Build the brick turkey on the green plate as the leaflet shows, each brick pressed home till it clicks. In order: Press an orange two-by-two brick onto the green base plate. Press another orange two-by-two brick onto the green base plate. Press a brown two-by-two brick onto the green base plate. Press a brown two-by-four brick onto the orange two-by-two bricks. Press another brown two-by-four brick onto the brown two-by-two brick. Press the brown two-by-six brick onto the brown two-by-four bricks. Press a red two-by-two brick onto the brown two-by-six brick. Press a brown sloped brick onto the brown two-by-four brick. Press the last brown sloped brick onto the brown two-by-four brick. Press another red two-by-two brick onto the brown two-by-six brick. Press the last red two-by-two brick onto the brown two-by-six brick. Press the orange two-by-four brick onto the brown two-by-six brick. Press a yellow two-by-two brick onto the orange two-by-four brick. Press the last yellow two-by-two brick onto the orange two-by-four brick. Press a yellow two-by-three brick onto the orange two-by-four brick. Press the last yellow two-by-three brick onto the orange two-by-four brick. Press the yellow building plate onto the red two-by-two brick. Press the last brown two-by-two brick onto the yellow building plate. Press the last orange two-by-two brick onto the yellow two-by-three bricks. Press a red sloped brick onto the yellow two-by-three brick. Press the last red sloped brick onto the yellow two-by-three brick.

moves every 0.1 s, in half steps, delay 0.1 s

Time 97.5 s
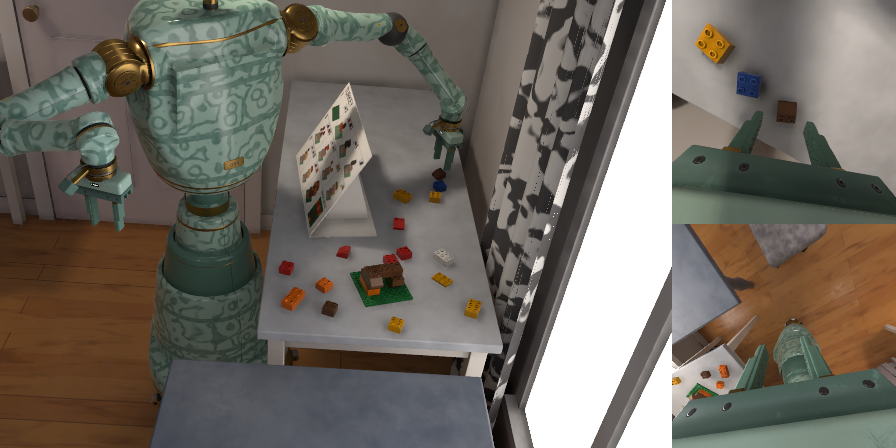C537 R399741560500600500404500528046e333703585 L607805744500600500460500592058e555700745

L500516500
hold
L500500500500500500500
L500500500
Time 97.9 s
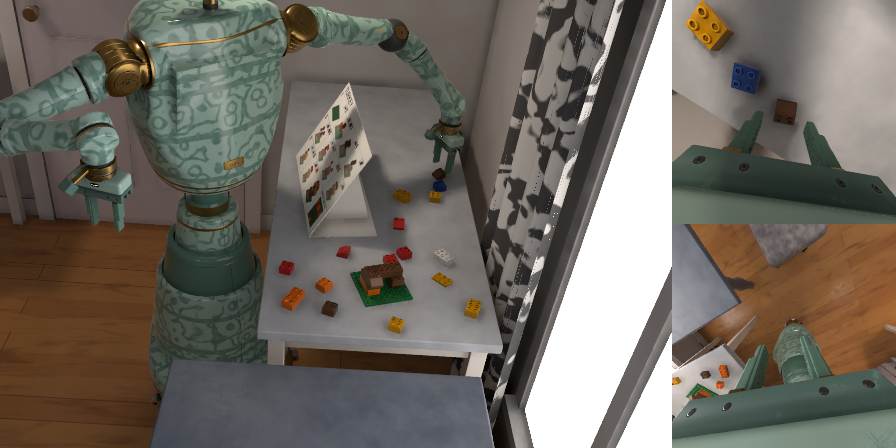C537 R398741560500600500404500528046e333703585 L607807744500600500456500590058e555702745

hold
hold
L498510500500496500500
L498520500500494500500
L498524500
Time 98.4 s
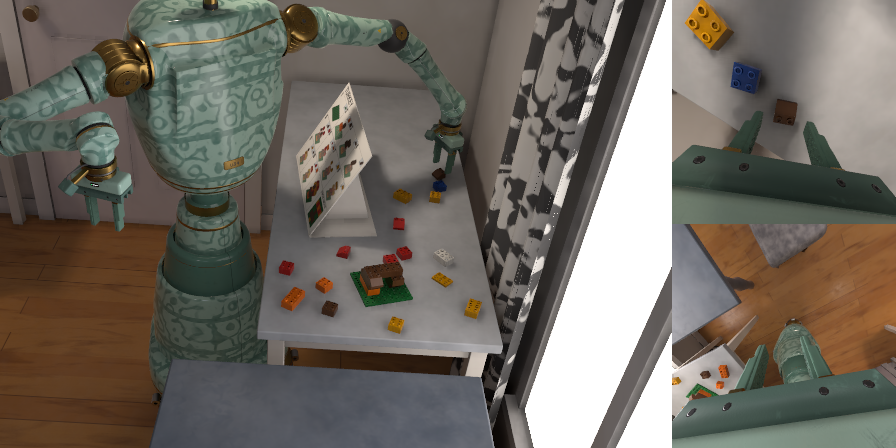C537 R398741560500600500404500528046e333703585 L607808744500600500455500589058e555703744

L498524500
L500518500
L500514502502500500460
L500508502500500500460
